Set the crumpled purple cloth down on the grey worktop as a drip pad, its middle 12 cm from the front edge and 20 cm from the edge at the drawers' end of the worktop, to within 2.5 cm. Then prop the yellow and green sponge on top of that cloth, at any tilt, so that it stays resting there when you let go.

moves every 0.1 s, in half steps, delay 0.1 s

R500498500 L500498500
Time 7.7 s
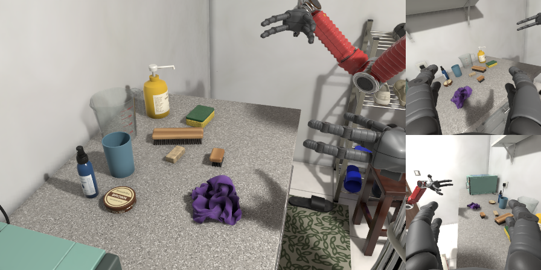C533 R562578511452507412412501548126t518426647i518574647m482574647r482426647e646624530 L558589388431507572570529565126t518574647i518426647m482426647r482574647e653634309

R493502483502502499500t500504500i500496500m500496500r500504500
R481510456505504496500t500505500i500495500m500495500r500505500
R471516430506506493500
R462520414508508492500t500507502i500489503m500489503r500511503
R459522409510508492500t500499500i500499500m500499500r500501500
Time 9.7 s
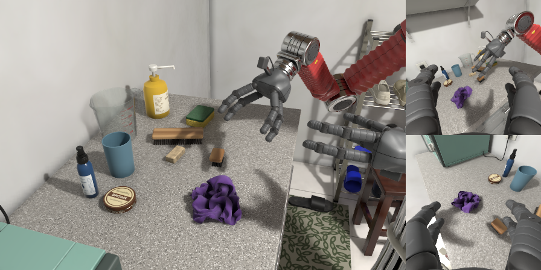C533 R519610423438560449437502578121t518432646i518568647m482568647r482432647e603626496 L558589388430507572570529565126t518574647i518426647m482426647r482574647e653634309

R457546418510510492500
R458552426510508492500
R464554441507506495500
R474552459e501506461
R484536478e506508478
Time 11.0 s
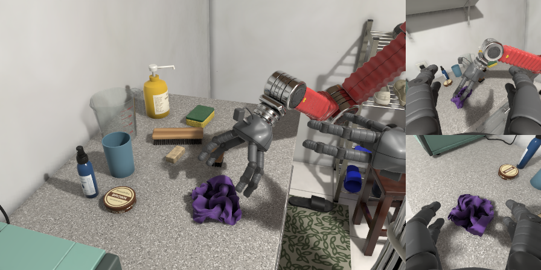C533 R508626404439566457442500582121t518432646i518568647m482568647r482432647e597625479 L558589388431507572570529565126t518574647i518426647m482426647r482574647e653634309

hold
R500500500
R492514492
R484530483499500498500
R483542481
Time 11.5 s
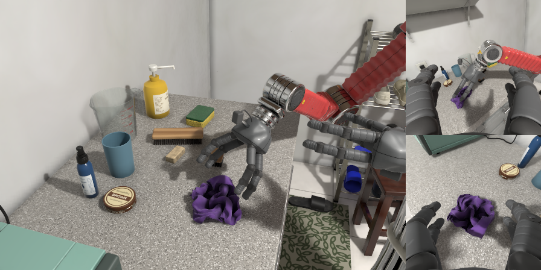C533 R506630402439567457442500582121t518432646i518568647m482568647r482432647e597625477 L558589388431507572570529565126t518574647i518426647m482426647r482574647e653634309

R489548485
R497544493
R499532498e513512495
R500516500
hold
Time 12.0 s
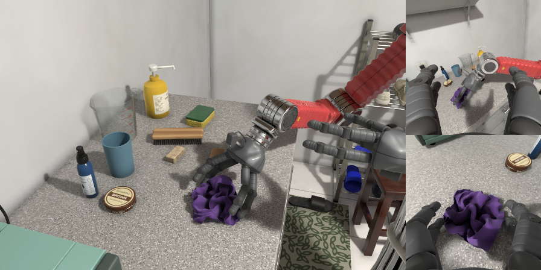C533 R504640400439567457442501582121t518432646i518568647m482568647r482432647e599627476 L558589388431507572570529565126t518574647i518426647m482426647r482574647e653634309

hold
Rt500506501i500495500m500495500r500505500
Rt500519504i500485503m500485503r500516503
Rt500526504i500483503m500483503r500517503
Rt500526503i500483502m500483502r500517502
Rt500526500i500483501m500483501r500517501
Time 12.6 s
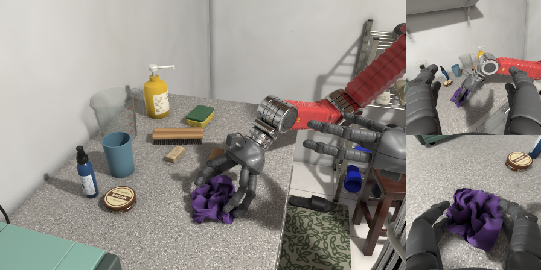C533 R504640400439567457442501582086t518452650i518555649m482555649r482445649e599627476 L558589388431507572570529565126t518574647i518426647m482426647r482574647e653634309

Rt500524498i500483500m500483500r500516500
Rt500519497i500484500m500484500r500516500
Rt500512497i500484499m500484499r500516499
Ri500484498m500484498r500516498
Ri500485498m500485498r500515498
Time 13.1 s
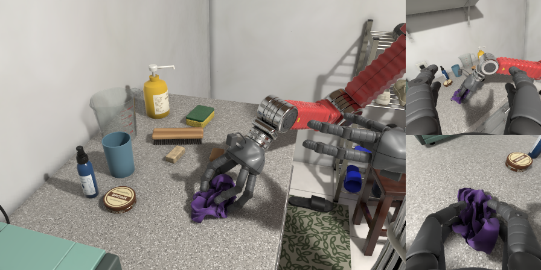C533 R504640400439567457442501582035t518481648i518532649m482533649r482466649e599627476 L558589388431507572570529565126t518574647i518426647m482426647r482574647e653634309

Rt500502499i500486498m500486498r500514498
Rm500489498r500512498
hold
R503488501i500496499
R503472501
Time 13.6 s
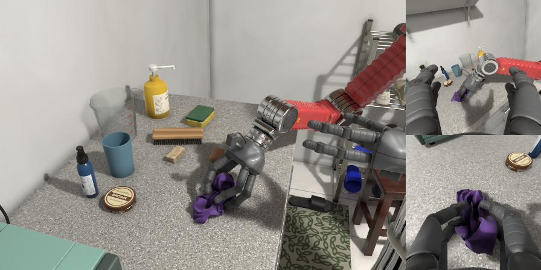C533 R504640400439567457442500582021t518482647i518520648m482522648r482477648e599627476 L558589388431507572570529565126t518574647i518426647m482426647r482574647e653634309

R503452507
R506434515
R513434525
R517440534e493492520
R513460527e500496515
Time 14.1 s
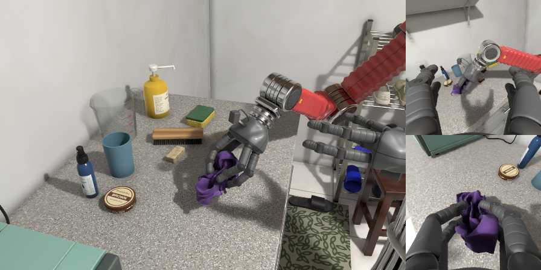C533 R506626404439567457442500582022t518482647i518520648m482520647r482479648e596624479 L558589388431507572570529565126t518574647i518426647m482426647r482574647e653634309

R505482513r500505499e499498507
hold
hold
L503496501
hold
R511494517500502500500
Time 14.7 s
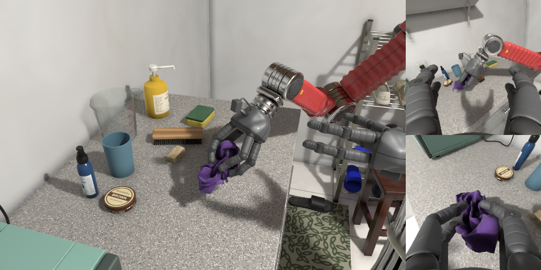C533 R507623407439567457442500582022t518482647i518520648m482520647r482480648e596624481 L558589388431507572570529565126t518574647i518426647m482426647r482574647e653634309

R523492545502506499500
R532490571501512497500
R538488584499518498500e535518548
R542490591501520497500e542518548
R544492590503522497500e542514549
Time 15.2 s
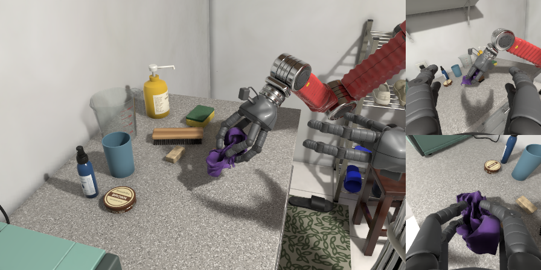C533 R513621421436567462450501586022t518482647i518520648m482520647r482480647e601626490 L558589388431507572570529565126t518574647i518426647m482426647r482574647e653634309

R543494592501524497500e542512549
R544496594501526497500e545512550
R541496593503526497500e544508549
R541498593503524497500e545504546
R543506592503524497500e553506549
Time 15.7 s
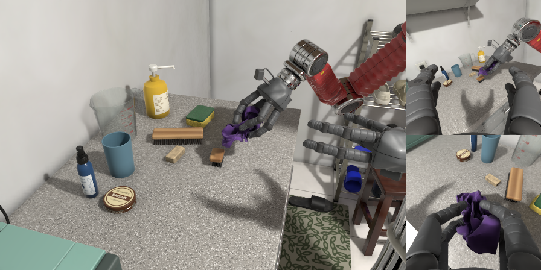C533 R525620447431569478470501595022t518482647i518520648m482520647r482480647e613629503 L558589388431507572570529565126t518574647i518426647m482426647r482574647e653634309

R542516591501522497500e561506548
R538528586501518497500e571504546
R534544577501516497500e580504540
R527556560e579504532
R518560538502504499500
